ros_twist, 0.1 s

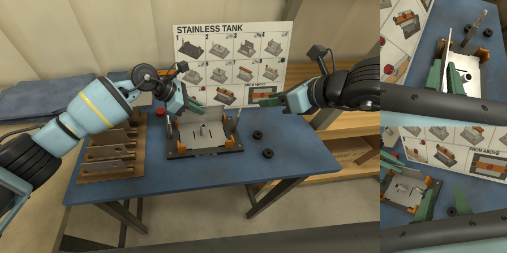R 521 -262 151, 63 37 -68, 50 -87 0, 34. L 574 -77 81, 2 -78 -63, -100 -4 0, 13. Base. Head -5 50. Camera 181 -7 464, 64 -6 -77, -9 -100 0

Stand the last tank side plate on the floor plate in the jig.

right_twist: {linear: {x: 0.000, y: 0.000, z: 0.000}, angular: {x: 0.00, y: 0.00, z: 0.00}}
right_gripper: {position: 0.034}
left_twist: {linear: {x: -0.001, y: 0.078, z: 0.123}, angular: {x: 0.00, y: 0.00, z: 0.00}}
left_gripper: {position: 0.024}
cmd_vel: {linear: {x: 0.000, y: 0.000}, angular: {z: 0.00}}
head: {pan: 0.00, tilt: 0.00}
